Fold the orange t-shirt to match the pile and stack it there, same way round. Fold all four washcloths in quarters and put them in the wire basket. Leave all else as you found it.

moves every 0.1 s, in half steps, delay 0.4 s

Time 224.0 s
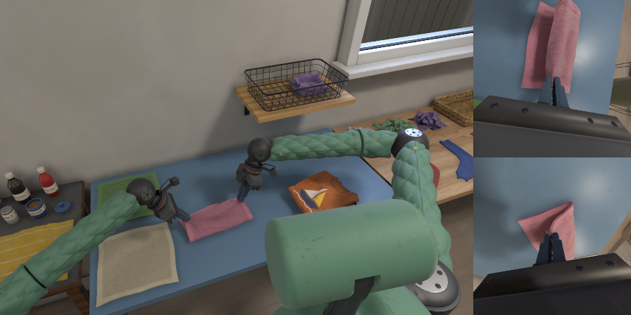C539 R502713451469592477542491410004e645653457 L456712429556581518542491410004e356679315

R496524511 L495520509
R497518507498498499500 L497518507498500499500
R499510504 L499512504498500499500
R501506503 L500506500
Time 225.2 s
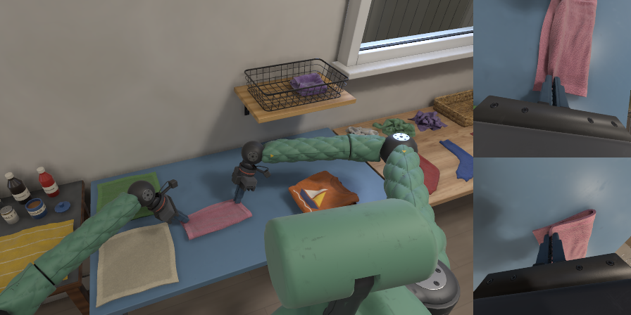C539 R499724459471591472543486411004e640659458 L453723436557580516544486411004e358683318

R498498506 L497498507
R497498509500500500508 L497498509499500502512
R496498511 L495498509
R496496511 L496496511500500500500
R495496513 L495496513
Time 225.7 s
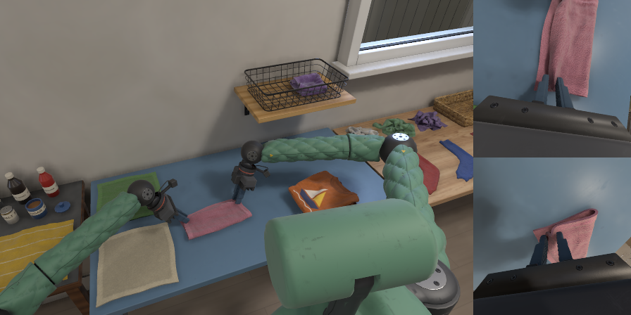C539 R499724459471592472543486411019e639659459 L453723437557580515543486411018e358683319

R492496516500500500504 L493496514500500500503
R493496512503498499500 L493494512
R498492506508496501500 L494492511
R502482501515492501500e488482504 L493484506
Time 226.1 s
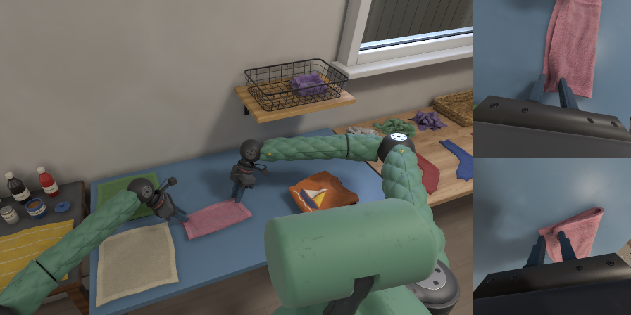C539 R497724462471592472543486411027e638660459 L452723440557581515543486411027e359684321

R505474498519488501504e488476504 L490476503500500500503
R504470495522486499500 L487470500e500490506
R506472496522484499500 L485468499e499486504
R506476496520480499500 L482470496500500504500
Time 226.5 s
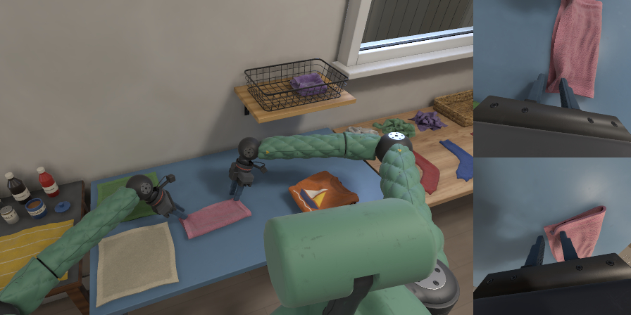C539 R496723464472592475545489411031e636659460 L450722442557581515543486411030e359684322

R507486494515476499500 L482478491500502506500
R507492494513470500500 L478480485498502510500
R507494492509466499503 L471480481499502515503
R509494488509462499500 L465478474498504516500
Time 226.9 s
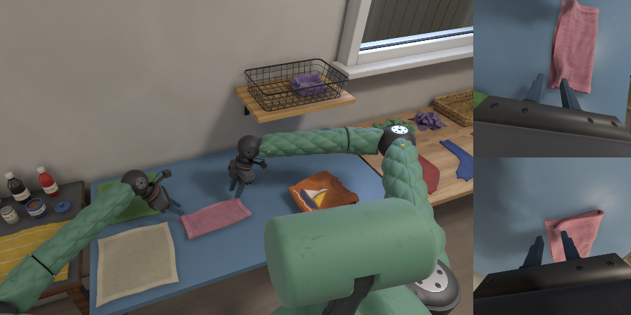C539 R497717464474596486555502416035e637652460 L447717443557581515543486411033e359681322

R509492486509462499504 L462480469499504515500
R511494487509462499500 L458480463499502515500
R509494486510462497500 L453480461498502516500
R510496485510462497500 L448482457498504516500e490476471
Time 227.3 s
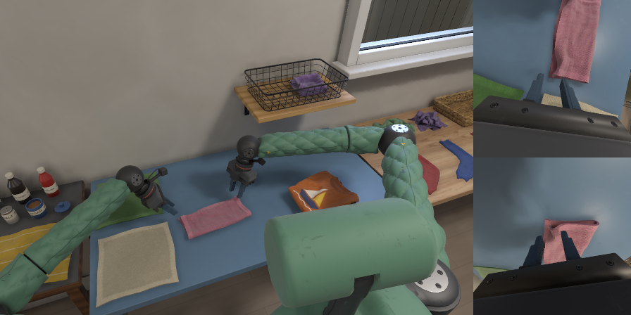C539 R498716463478597489573509432035e636651460 L441713439550585514543489410036e357677320

R510496485509464499505 L446484455499504515500e490478464
R512496485509462499500 L443484451496504516503e489482460
R511496487509464499500 L446486450496504516500e491480462
R511498487509464499500 L444488449498502516500
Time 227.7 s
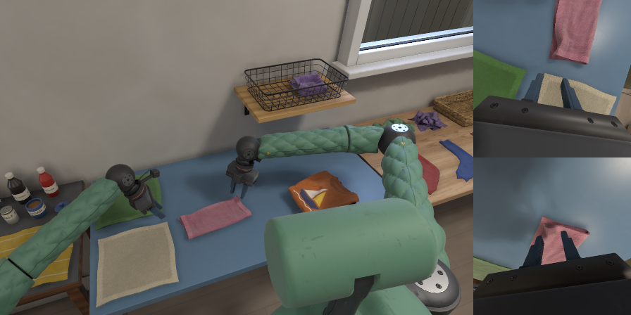C539 R500715460482598490589512456037e636650460 L431709432540591512542493410036e355672313

R509498488509462499500e490496503 L442488449498502516500
R508494490509462499503 L446490450499504515500
R507498492508462496500 L448494451497504514500
R507500494507466498500 L449496449498502512500
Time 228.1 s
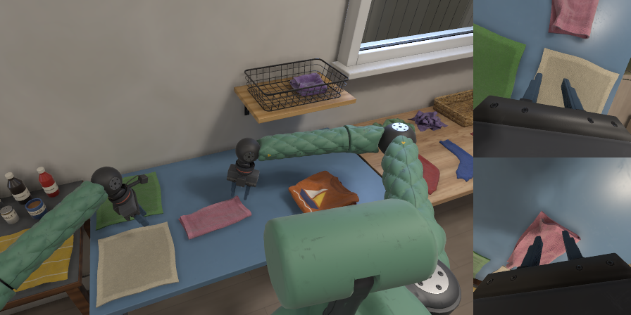C539 R502715457485599492598513482040e636650460 L419707422530595510540496409039e352666303

R504502495504468500500 L449496449498502510500
R506506496504470500500 L450496445497504507500
R506510496504470501500 L451496443497504507500
R505512498502472501500 L454496447497504507500
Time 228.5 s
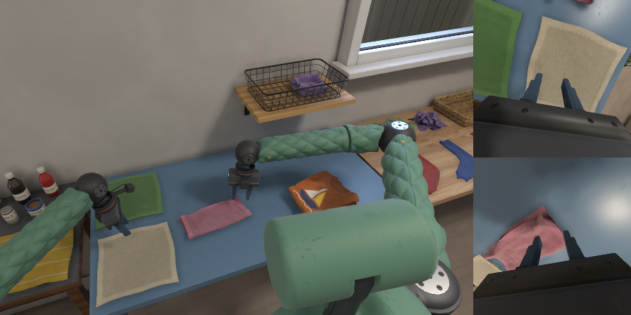C539 R503715455489599494599512508043e635648460 L408706412522597508539499408039e350663291

R503512497503476499500 L459496450498502506500
R501508498503482499500 L471496464499502504500
R503504499500490500500 L483496477
R504502500500496500500 L493496489
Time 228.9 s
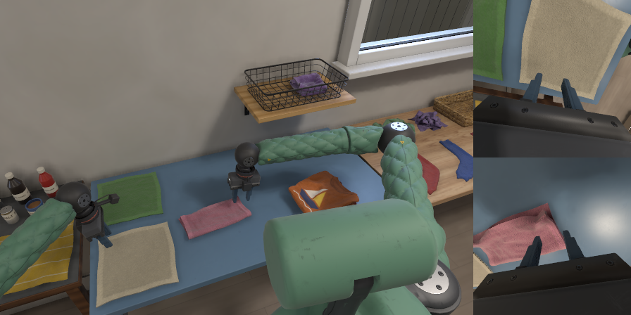C539 R504717455490599495594511531043e635649460 L397705401516599506536500407039e350660277

hold
hold
R501498498500500500497
R498510499500500500497
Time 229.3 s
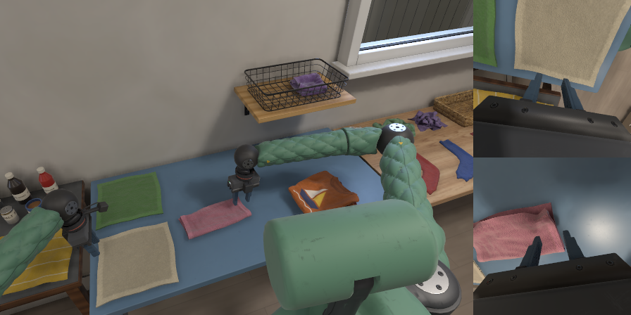C539 R504719454491599495589510544043e635650460 L389705393513599505535500406039e350659268

R495522502
R495528502
R495528502
R496520500
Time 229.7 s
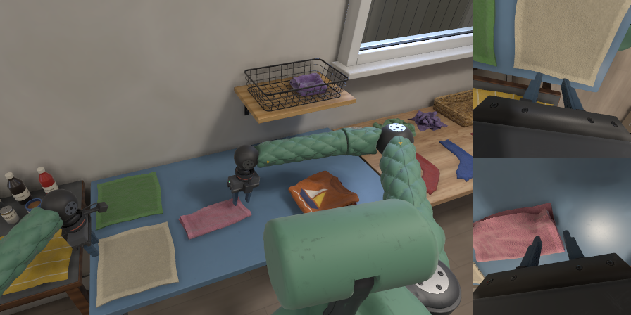C539 R504720454491599495589510544043e634651460 L389705393513599505535500406039e350659268

R499510497
R501504498
R503504499
R503504499
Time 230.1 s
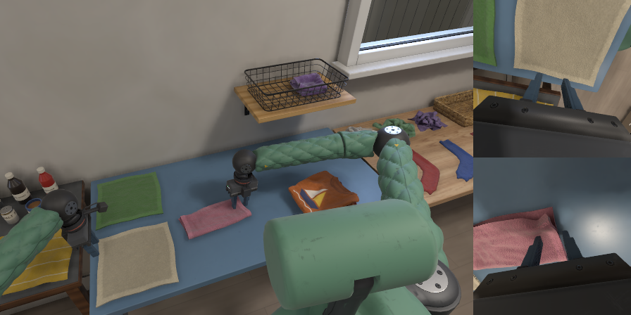C539 R502726455491599495589510544040e633654461 L389705393513599505535500406039e350659268

R503504499
R501504498
R501504498500500500494
R499504497
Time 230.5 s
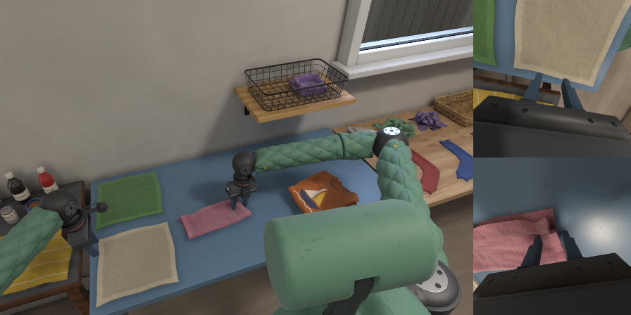C539 R502727455491599495589510544040e632655461 L389705393513599505535500406039e350659268

R500504496500500500489
R500504496
R499504497500500500492
R500504496
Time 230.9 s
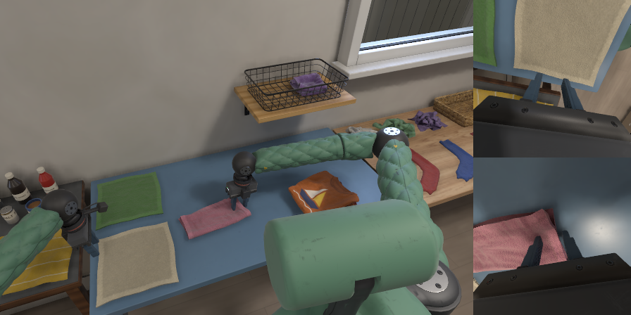C539 R502727455491599495589511544034e632655461 L389705393513599505535500406039e350659268

R501504496501500498495
R499504497
R499506497501500498494
R499504497
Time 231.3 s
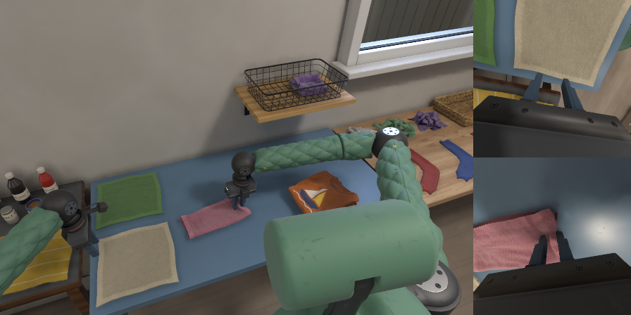C539 R501727454490599495589511544021e632655461 L389705393513599505535500406039e350659268

R500504496500500500494
hold
R501504498500500500495
R501504498500500500495
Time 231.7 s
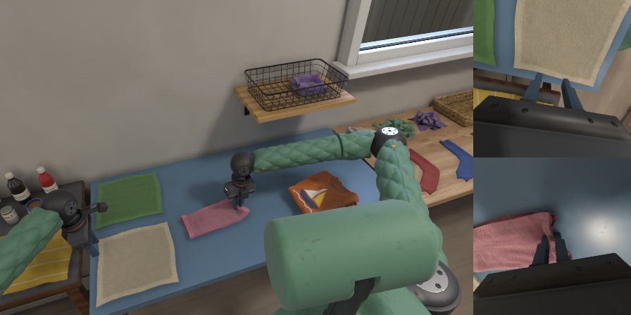C539 R500727454491599495589511544012e631655461 L389705393513599505535500406039e350659268

R501506496501500498495
R501504496
hold
R503504499
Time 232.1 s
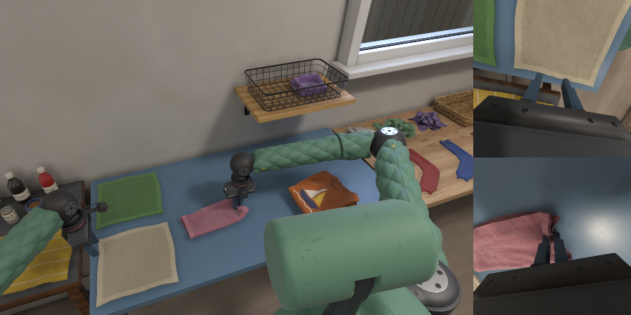C539 R500727454490599495589511544009e630655462 L389705393513599505535500406039e350659268

hold
hold
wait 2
R503498499
R501498498
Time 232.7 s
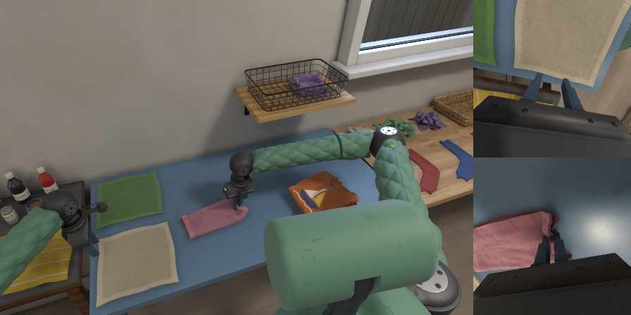C539 R499727454491599495589510544009e630655462 L389705393513599505535500406039e350659268

R501494498501500496500
R501488496502500494500
R500478496503500493500
R496472494505500493500
R492466493505500491500
R490462492506500489500
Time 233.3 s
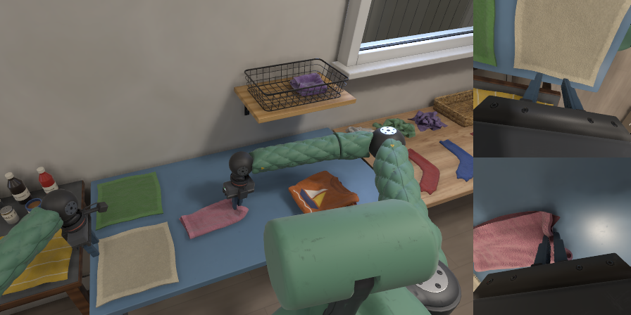C539 R499726454492600495589509544008e629654462 L389705393513599505535500406039e350659268

R485460490507500488500
R479462488507500488500
R476464485507500488500
R472468483507500488500
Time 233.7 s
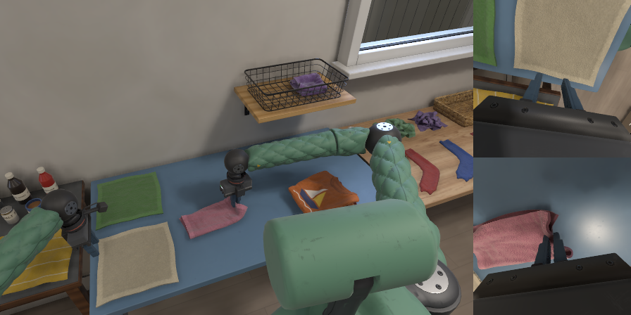C539 R498722453496600498589504545007e625650463 L389705393513599505535500406039e350659268

R468470482507500488500e428472505
R467474479507500488500e430474504
R465478479507500488500e425480502
R463482478506500489500e425486500
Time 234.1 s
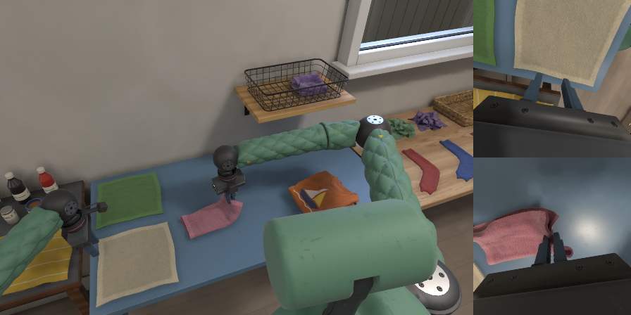C539 R493713450506600503589493545007e615644464 L389705393513599505535500406039e350659268

R462486477504500489500e424486497
R464492476505500487500e420492496
R462496477507500488500e423492495
R462498477509500488500e422494492 L503496499
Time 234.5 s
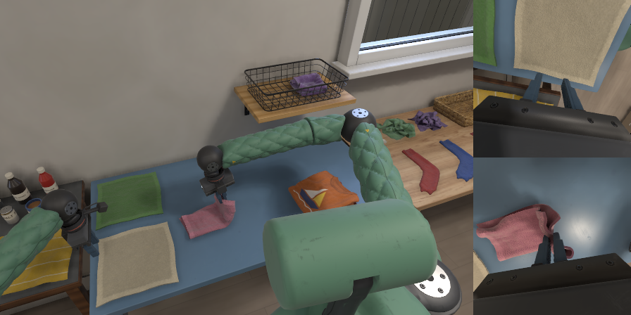C539 R486708446516598508588483544007e601638465 L389705393513599505535500406039e350659268

R463504478507500488500e422500490
R464508476506500489500
R465512479506500489500
R469516480507500488500e422486481
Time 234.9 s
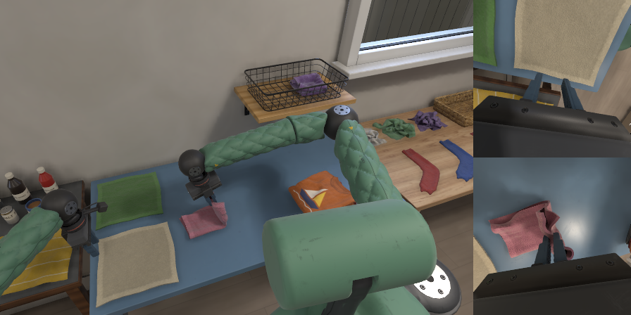C539 R477707442524596511586473543007e586634464 L389705393513599505535500406039e350659268

R470520483507500488500e417470476
R474520484507500488500e425480477
R478524485506500489500e433500479
R483526487506500489500e437496479
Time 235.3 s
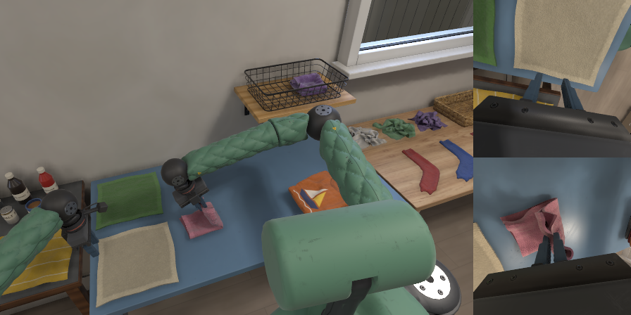C539 R470708438531594515584465542007e571633462 L389705393513599505535500406039e350659268

R488524491505500491500e439482475
R490522492505500491500e446490478
R496522494505500491500e457508484
R498518495505500493500
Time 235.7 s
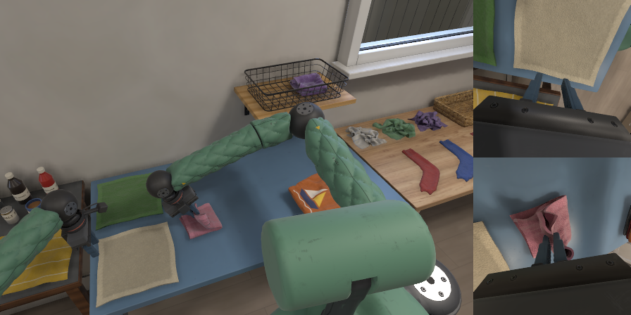C539 R463714434541589520580454540007e556628458 L389705393513599505535500406039e350659268

R501514498502500494500
R501510498501500496500
R503506499
R503502499
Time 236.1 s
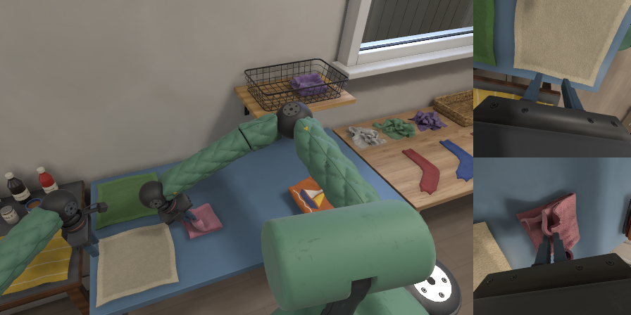C539 R460719433546586523577448538007e547625454 L389705393513599505535500406039e350659268

R503500499501500498500
hold
hold
hold
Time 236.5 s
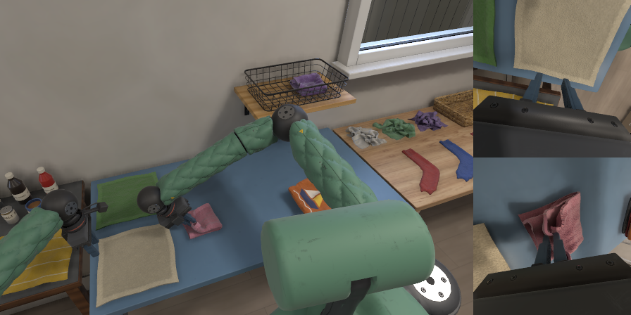C539 R460723432550583524575445537007e544627453 L389705393513599505535500406039e350659268

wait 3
R504498501
hold
R504498500
hold
hold
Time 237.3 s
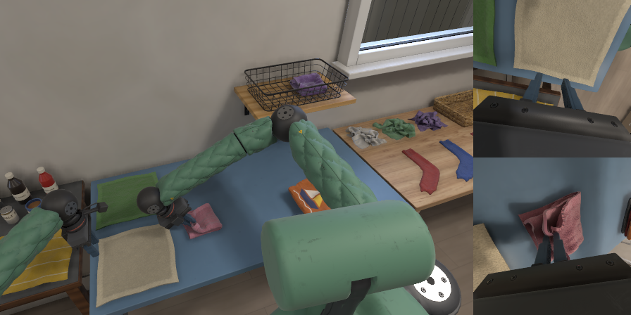C539 R460723432550583525574444537007e544627453 L389705393513599505535500406039e350659268

R497496497
R491494495
R490494492
R488494491500500500505
R490494492
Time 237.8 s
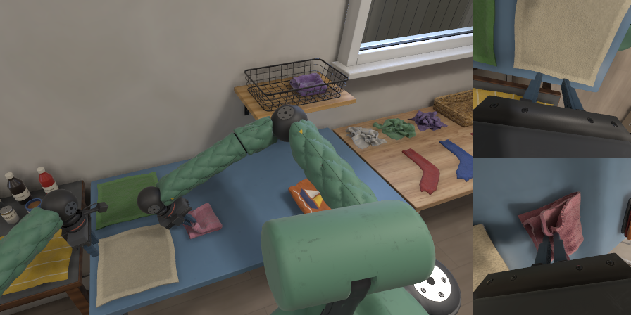C539 R460723432550583525574444537007e544627453 L389705393513599505535500406039e350659268

R493492495502500501511
R497492497
R495492496499500502505
R493496495499500504500
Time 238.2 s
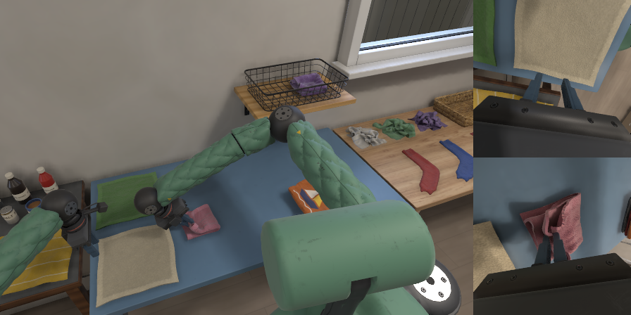C539 R457723431550583524574444537007e542627452 L389705393513599505535500406039e350659268

R490496492498500506500
R486496491495500507500
R483496489494500511500
R483498489496500511500
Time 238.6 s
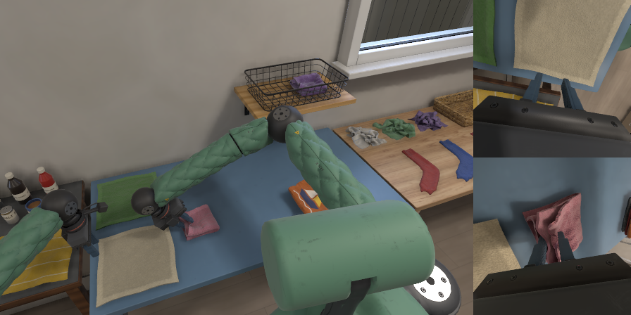C539 R456722430550583525574444537023e540627451 L389705393513599505535500406039e350659268

R483498487496500511504
R485496488494500511500
R486492491493500512507
R489482494493500512500
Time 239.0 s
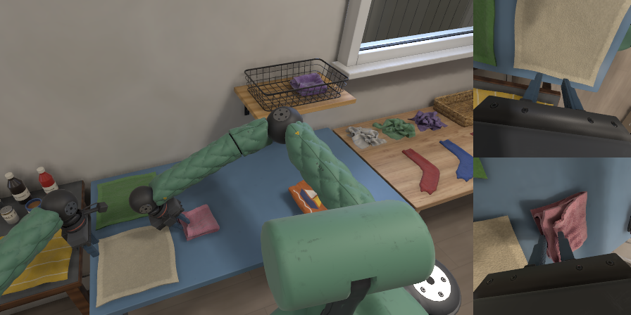C539 R452722429546586522577449539023e540628452 L389705393513599505535500406039e350659268

R490470492493500512503
R494462493493500512500
R497460497495500513504
R504464501494500515500
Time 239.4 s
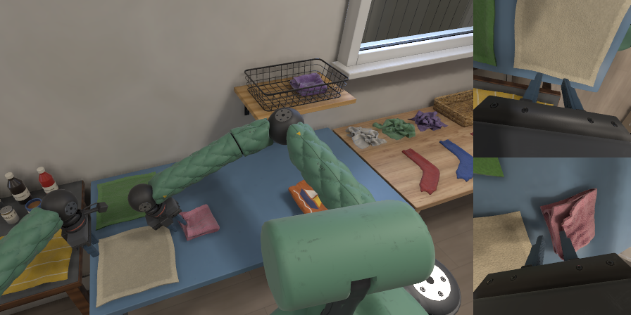C539 R448721427538590519581457540030e542630453 L389705393513599505535500406039e350659268

R513470505492498516503
R530474516491500518500e558502522
R545476523491500518504
R555478531491500518500
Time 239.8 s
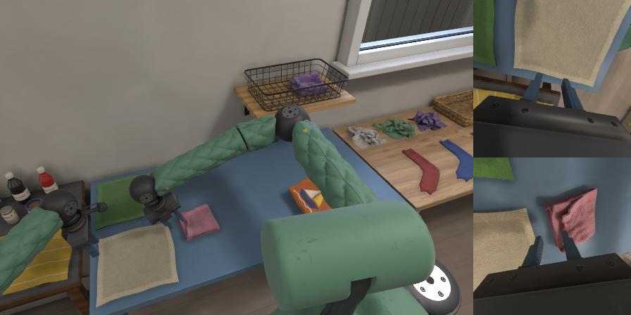C539 R446714426530594515584467542037e547628454 L389705393513599505535500406039e350659268

R557484532491500518500
R553490528491500518500
R549494524491500518500
R544502520492500516500
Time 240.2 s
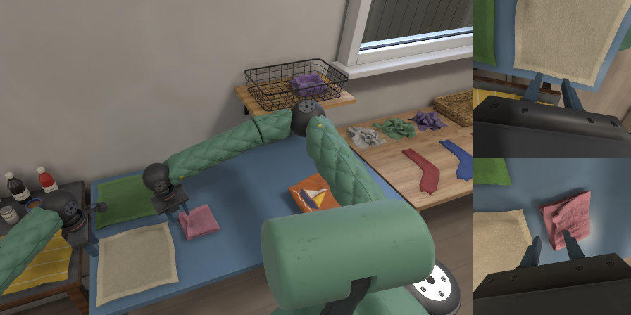C539 R452709429517598509588481544044e561627459 L389705393513599505535500406039e350659268

R541508522493500514503
R539514521493500514500
R538516518493500514500e560534505
R531516514495500513500e548530503
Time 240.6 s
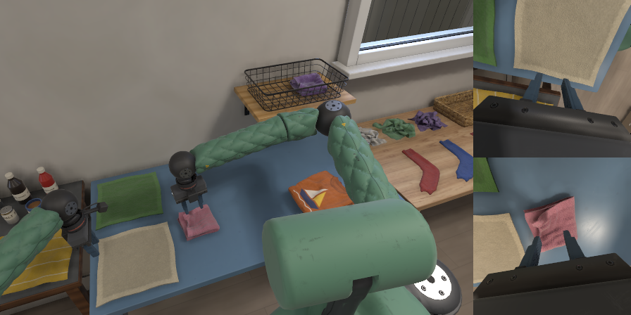C539 R463707435504600503589496545044e582630464 L389705393513599505535500406039e350659268

R524514509497500509500e533526502
R517512506497500507500e521524501
R511506504e508516501
R506500500499500502500e502510501
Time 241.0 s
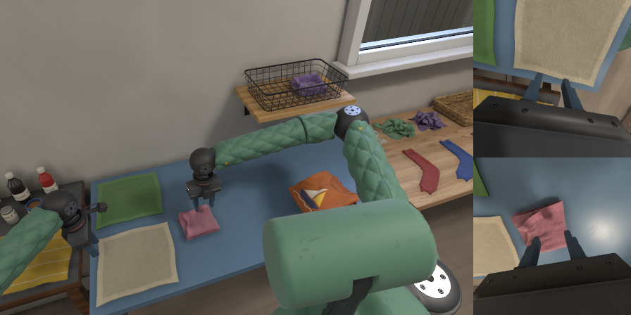C539 R471710439493600497589508545047e598636465 L389705393513599505535500406039e350659268

Re497508501
hold
hold
R503502499500500500497
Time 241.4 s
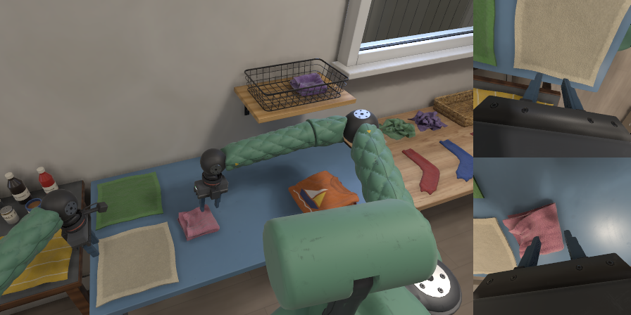C539 R474713441487599495588514545047e605640465 L389705393513599505535500406039e350659268

R501514498497500501500
R501528498497500501495
R501534498499500502500
R501536496499500504500
